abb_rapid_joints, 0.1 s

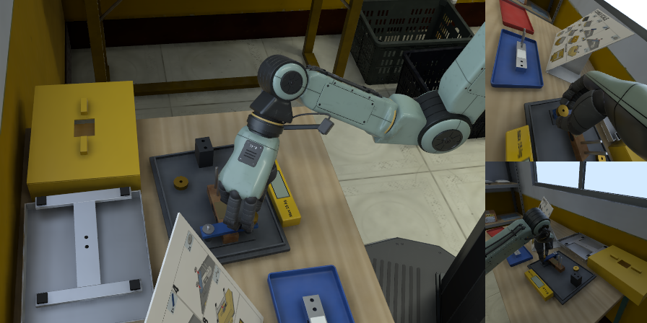R joints -18 9 107 30 -93 -47, 498 255 75, -1 0 -100, 28 96 0, 28, tips 20 32 149, 31 78 150, 7 80 149, -13 51 67. Torso joints 668. Base. Camera 444 925 951, 8 -67 -74, -98 -20 8
MoveAbsJ [-18.1,9.3,107.1,30.1,-93.3,-47.4], vmax, fine, tool0;
g_MoveTo 27.7;
Set_thumb [20.4,32.3,148.7];
Set_index [30.7,78.5,149.9];
Set_middle [7.5,79.6,149.4];
Set_ring [-13.4,51.4,67.0];
Set_torso [667.7];
Set_base [0.0,0.0,0.0];

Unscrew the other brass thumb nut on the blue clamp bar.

MoveAbsJ [-21.5,4.6,113.0,19.9,-85.9,-29.8], vmax, fine, tool0;
g_MoveTo 30.2;
Set_thumb [20.7,31.0,148.6];
Set_index [30.8,79.4,149.4];
Set_middle [7.5,80.7,149.5];
Set_ring [-13.4,50.9,68.0];
Set_base [-0.1,0.0,0.0];
